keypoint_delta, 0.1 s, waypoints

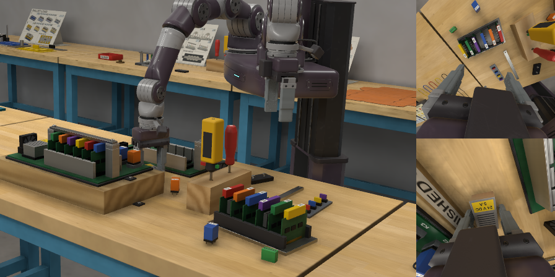R -142 524 1707, 0 100 0, 82 0 57, 59. L 166 278 1385, 0 100 0, -21 0 98, 94. Base. Camera 1415, 1 24 97, 100 -4 0

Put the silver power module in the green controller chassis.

R500500500542500529458500471 L500501501499499499499499499 B500501500
